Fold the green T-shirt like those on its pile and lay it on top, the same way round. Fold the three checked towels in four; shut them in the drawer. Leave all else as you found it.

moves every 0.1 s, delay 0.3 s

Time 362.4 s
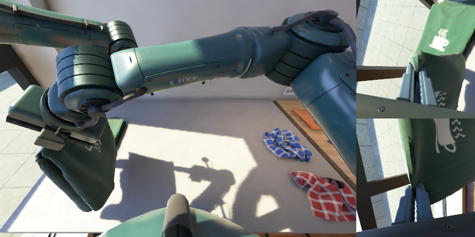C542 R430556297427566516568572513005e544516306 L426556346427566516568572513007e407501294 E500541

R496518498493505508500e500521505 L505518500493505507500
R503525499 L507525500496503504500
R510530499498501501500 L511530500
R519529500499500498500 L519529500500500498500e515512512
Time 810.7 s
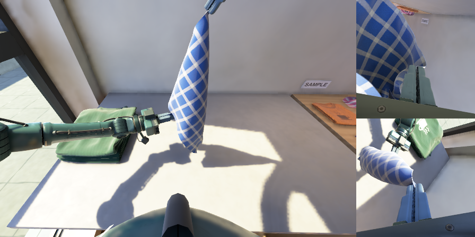C542 R515506348449582526427443537002e589503291 L496590356596502529471499596002e393555296 E500541

R518513496510495494500 L482480496498503514500
R519514495511494494500 L482479495498502514500e496457489
R520516495511494495500 L483479494498502514500e496464487
R520516496510495495500 L484478493498503514500e497467486
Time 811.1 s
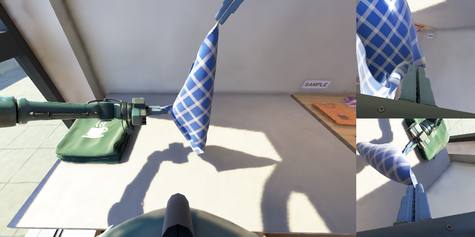C542 R522511346449582525421444524002e595507289 L488584356596520520480499598002e390536296 E500541

R519515495510495494500 L486477492498503514500e501465487
R518515495510495494500 L487478492498503514500e504466488
R517515495510495494500 L489479492498503514500e506469489
R516514496510494494500 L490481493499503514500e507472489
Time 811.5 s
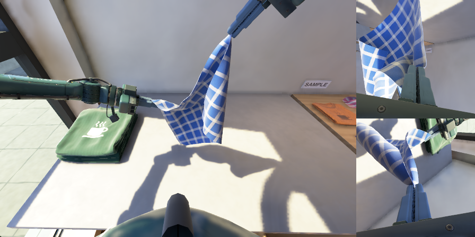C542 R530517345453582534415448510002e605512284 L480575353591539516483497599002e389520291 E500541

R514513496509494493500 L492483493502501513500e504476488
R512512496508494491500 L493484494505500512500e501480486
R512512496507495490500 L494484495508499511500e499483485
R512512496506495489500 L494484495510499510500e499484484
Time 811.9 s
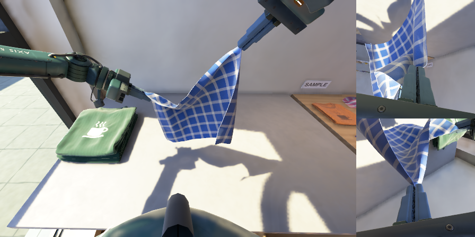C542 R537523343458580543411455496002e612517278 L474566351581557512488496599002e390507286 E500541

R512512496505494489500 L495484495511499510500e499484483
R511512496506494488500 L495484494510499510500e500485483
R511512497506495488500 L495485494510499510500e501485483
R510511497506495489500 L495485495510499510500e502484483
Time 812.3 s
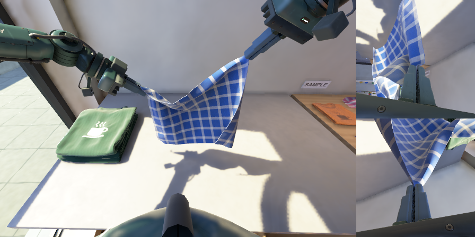C542 R543529341466581548406471483002e616520273 L471559348570568522488481597002e390497277 E500541

R510510497506494489500 L495486494510499510500e503484483
R510511497506494488500 L495487494510499510500e504485483
R509511497506495488500 L496487494511499510500e505485482
R508510497506495489500 L497487494511499510500e505486483
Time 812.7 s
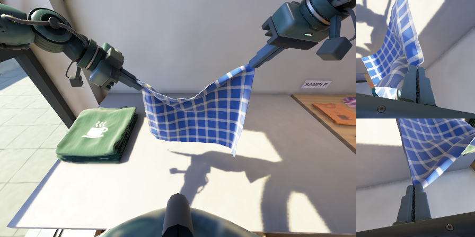C542 R547533339475581552404487475002e617521271 L469553346560573532490466594002e390493272 E500541

R507508497506495489500 L497488493510498510500e504488484
R506508498506495489500 L497488493510498510500e503489485
R505508498505495490500 L497490493509499509500e504491486
R504507498504495491500 L498492494508499508500e504492488
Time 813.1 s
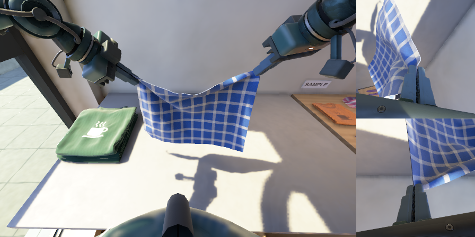C542 R551538338484580558406505467002e619522269 L467547344549574545495451587002e392486265 E500541

R503505499503496493500 L498495496506499506500e503495492
R502503500503498495500 L499496497504500504500e502496495
L499498498502500502500e501498497
Le500499499
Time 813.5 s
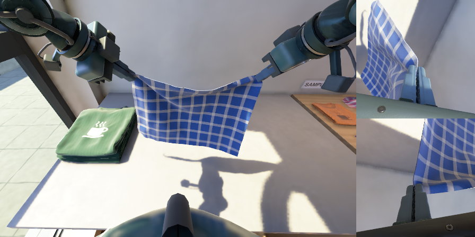C542 R553541337492577563411523460002e620523267 L466543341538573557501438578002e393482258 E500541

hold
hold
hold
hold
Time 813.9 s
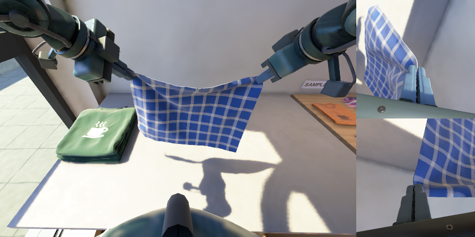C542 R554542337494576564412527460002e621523267 L465542340536572559502436577002e394481257 E500541

hold
hold
hold
hold
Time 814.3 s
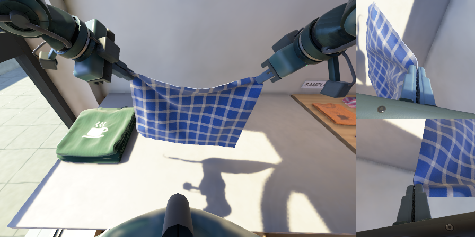C542 R554542337494576564412527460002e621523267 L465542340536572559502436577002e394482257 E500541

hold
hold
hold
hold
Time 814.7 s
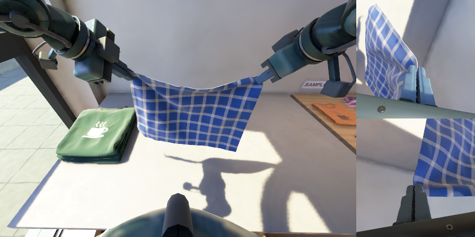C542 R554542337494576564412526460002e621523267 L465542340536572559502436577002e394482257 E500541

hold
hold
hold
hold
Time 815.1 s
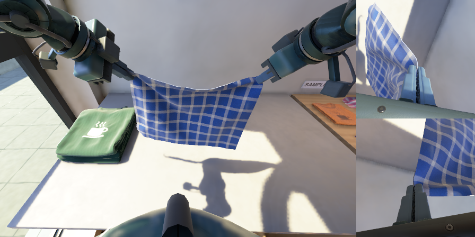C542 R554542337494576564412526460002e621523267 L465542340536572559502436577002e394482257 E500541

hold
hold
hold
R500503492 L500504493e495504498
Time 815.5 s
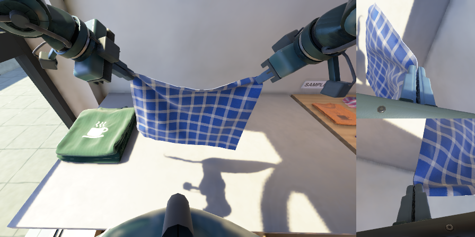C542 R554542337494576564412526460002e621523267 L465542340536572559502436577002e394482257 E500541

R501507484499500500500 L500509485499500500500e490508497
R502511478498499500500 L500514477498500500500e485512497
R502514475497499500500 L500517474498500500500e483515499
R502518477497500500500 L500521477498500500500e484515502
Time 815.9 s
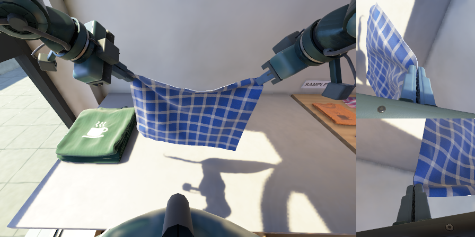C542 R554543334493576564412526460002e622524265 L465544337536573559502436577002e392483257 E500541

R502519481497500500500 L499522482497500500500e487515505
R502520487497500500500 L500522487497500500500e489515508
R502521491497500500500 L500523491497500500500e491515511
R501522496497500500500 L500523496497500500500e493515515
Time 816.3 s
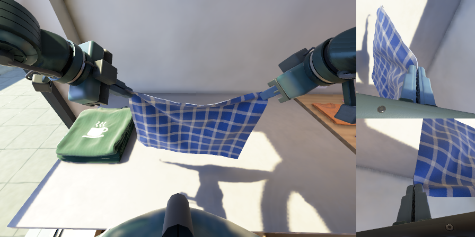C542 R554550325493579561412525458002e625527260 L465552328536574556502439579002e385489257 E500541

R501523501496500500500 L500525501496500500500e495516519
R501524507495500500500 L500525508495500500500e498517523
R501524513495499500500 L500525514495500500500e500518524
R500521517495499500500 L500521517495500500500e501518523
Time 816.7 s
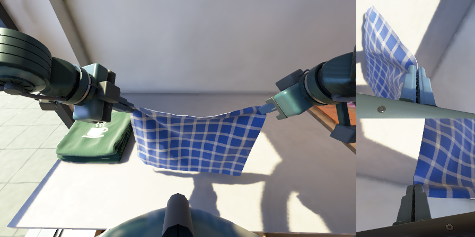C542 R555560323493582557412522457002e626530259 L465562326536577553502443582002e382496264 E500541

R500517519496500500500 L500517519496500500500e501517521
R500514522496500499500 L500513522496500500500e502516520
R501512524496500499500 L500512525496500500500e503517520
R501512525496500500500 L500512526496500500500e503517519
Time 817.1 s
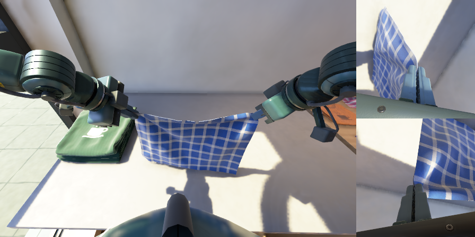C542 R555568329492586551412519455002e624532263 L466570332536581547502449586002e382503273 E500541

R500511525496500500500 L500512525496500500500
R500512524497500500500 L500512523496500500500
R500513523497500500500 L500512523497500500500
R501515521497500500500e492501513 L500514522498500500500
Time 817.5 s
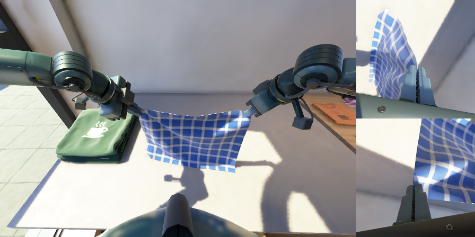C542 R556573338493588546413517455002e622532268 L466575341536583543503453588002e384508279 E500541

R501516520498500500500e492501512 L500515521498500500500
R500517520498500500500e492502512 L500517519498500500500
R500519519498500500500 L500519519498499500500
R500520519498500500500 L500519519498499500500
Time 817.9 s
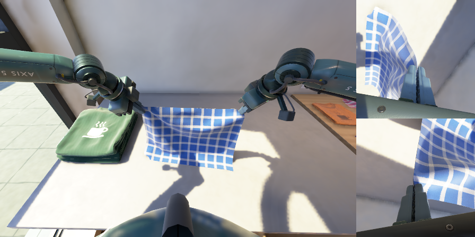C542 R556580349493590542412514454002e617533276 L466582352535585538503458591002e389512288 E500541

R501520518498500500500 L500519519498500500500
R501520518498500500500 L500519518498500500500
R500520518 L499520518498500500500
R500520519499500500500 L499519519
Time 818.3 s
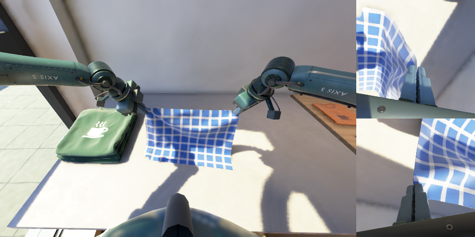C542 R556587356493592539412513453002e614534280 L466589359535586536502461592002e392516292 E500541

R500519519 L500519519
R500519520 L500519519
R501520519 L500519519
R501520519 L499519519
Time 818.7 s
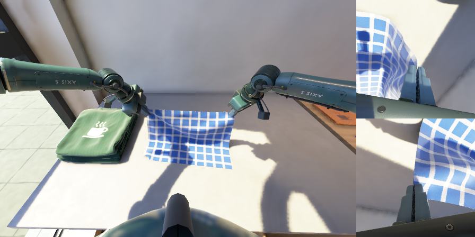C542 R556596364493593537412512453002e610538286 L467597367535587534503463593002e397522298 E500541

R500520518 L500520518
R500521517501500500500 L500521518501500500500
R500521516503500500500 L500521517503500500500
R500519513506500500500 L499518514506500500500
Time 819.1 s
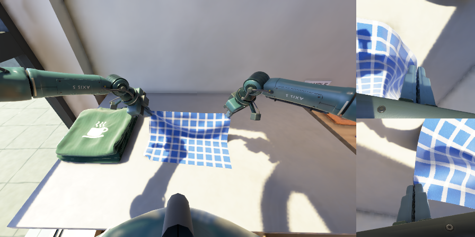C542 R557605373492593537412512453002e604543292 L467606376535587534503463593002e402531303 E500541

R501516508508500500500 L499515508508500500500
R500508494509499500500 L499507494509499500500
R499501480509499500500 L499501480509499500500e487486492
R499498471508497499500 L500497472507500500500e480491488
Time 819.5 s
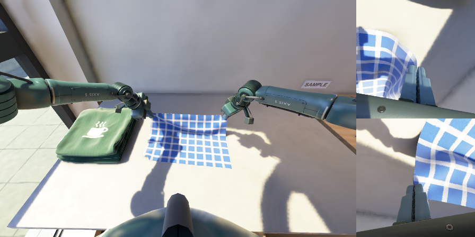C542 R557612378493590542412514454002e602546293 L467613381535585538503458591002e405536305 E500541

R499500471505494497500 L500500471504500500500e478503487
R500504473502491495500e513497487 L500503473502500500500e478511487
R500506474501490493500e510497489 L500506475e480514487
R500507476501490494500e508498491 L499507477e483517489
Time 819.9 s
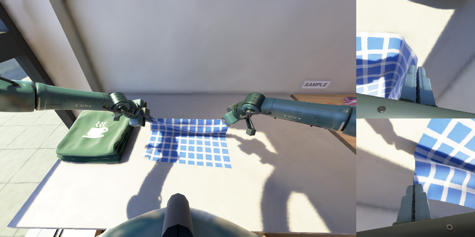C542 R556613370492585552414521453002e608547288 L467614373536580548503448585002e400533303 E500541

R500508480501491495500 L499508480e486517490
R500507485500493496500 L500507485e490514493
R499505489500495497500 L500505490e494511494
R500503495500498498500 L500503494
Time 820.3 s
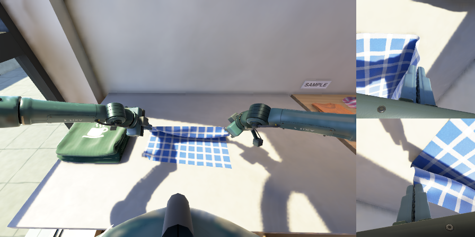C542 R556616359492584553424530442002e614546281 L466616362536580549502447585002e391540296 E500541

hold
R500501500
hold
hold
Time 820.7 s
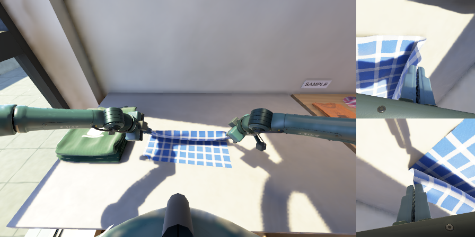C542 R556617356493585553428532439002e615546280 L466617359536580549502447585002e389542295 E500541

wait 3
R500501496501499499500 L499501497
R499502491501498499500 L498503494501500500500e495507495
R498503484502496498500 L497505491e493516492
R497504481502495497500 L497506489502500501500e490518489
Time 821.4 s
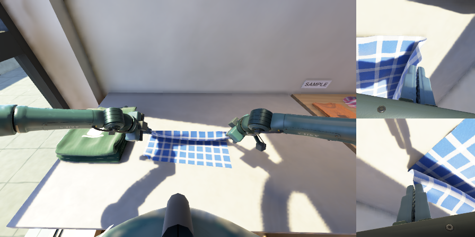C542 R556618356493584553428533438002e615546280 L466617358536580549502447585002e389542295 E500541

R497506480502495497500 L496507488502500501500e490519488
R498506480502495497500 L497507487502500500500e491518488
R497506479502495497500 L496507488502500500500e491517487
R497507479502495497500 L496508488502500500500e492517487
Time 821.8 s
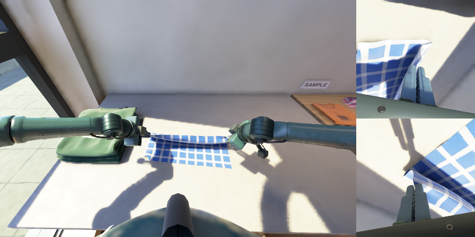C542 R555620349493583555433536436002e616547278 L465620355535579550503445584002e386548292 E500541

R497507480502496496500 L496509488e493517487
R498507480502496496500 L497509487501501500500e494516487
R498508480501497496500 L497508487501502500500e494514487
R498509480500498496500 L497509487500503500500e494513487
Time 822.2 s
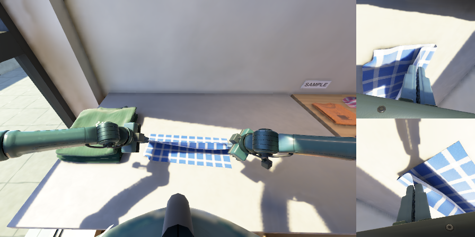C542 R554622341492582557439541432002e619549274 L464623350536577552503443582002e382555287 E500541

R497509481500498496500 L497509488500503500500e495513487
R497509481500498496500 L498509488500504500500e496511488
R498509483500498497500 L498509489e496509489
R499508485500498497500 L498508490500503500500e497507491
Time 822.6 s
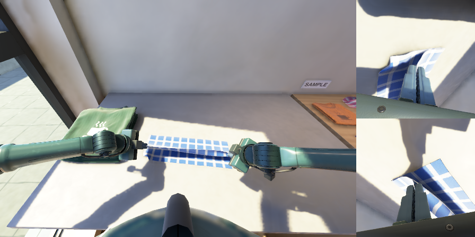C542 R553625332495582557444545431002e619551272 L462626344537577552505443582002e379561281 E500541

R499506489 L498506493e498506493
R499505492500499498500 L499504495e498505494
L499502497500501500500
R500501498
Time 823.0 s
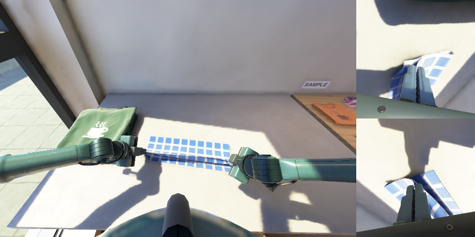C542 R552629325497582557449548429002e619554272 L461630340540577550509443581002e377566276 E500541

hold
R501500500
hold
hold
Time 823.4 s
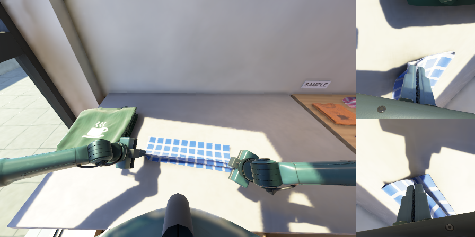C542 R552630324498582557449549429002e619554272 L461631339540577550510443581002e377566275 E500541

hold
R501500501
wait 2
R500500500
hold
R500500499
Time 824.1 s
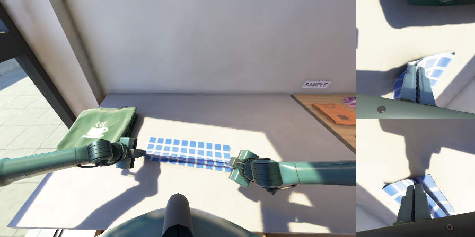C542 R552630324498582558449549429002e619554272 L461631339540577550510443581002e377566275 E500541

R500501497498500500500
R499501494496500500500 L500500499
R499501492494500500500 L499500498
R499501491494500499500 L499500497
R499501492494500499500
R499501493495500500500 L500500498
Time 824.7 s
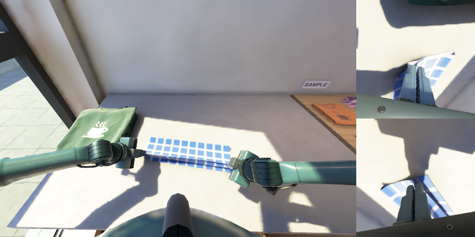C542 R551631322497585553449545426002e619553272 L461631339540577550510443581002e377566275 E500541

R500501496496500500500
R500501497
R500500499499500500500
hold
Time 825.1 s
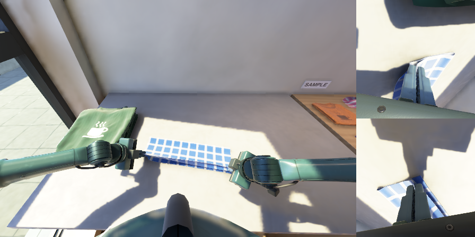C542 R551631319498588547449540423002e619553273 L461631338540577550510443581002e376566274 E500541

hold
hold
R501501500500500500516 L499500500500500500515
hold
R500500500
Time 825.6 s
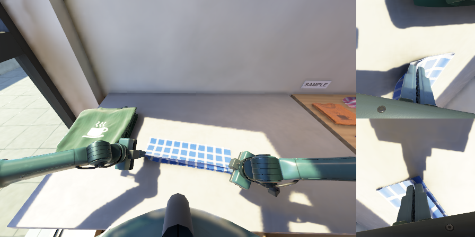C542 R551631319497589546449539423002e619552273 L461631338540577550510443581002e376566274 E500541

hold
hold
hold
hold
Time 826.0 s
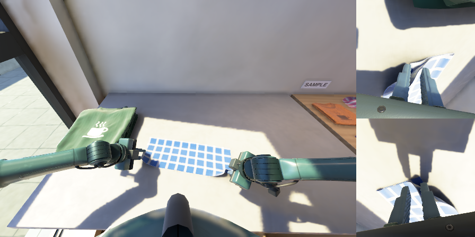C542 R551631319497589546449539423018e619552273 L461631338540577550510443581017e376566274 E500541

hold
hold
R499500499
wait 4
R502499497498500500500 L498498495
R503497493497500500500 L494496490
R505494489495500500500 L491494486
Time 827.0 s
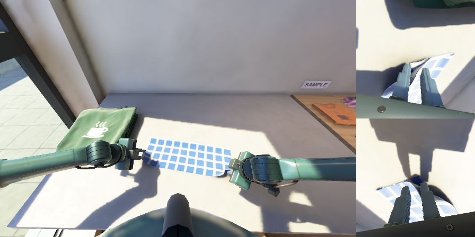C542 R551631319497589546449539423018e619553273 L461631338540577550510443581017e376566274 E500541

R505492487493500500503 L490491484500500500503
R505489490493500500500 L492489485499500500500
R503488494494500500510 L496488488498500500508
R502486497496500500500 L499487491496500500500
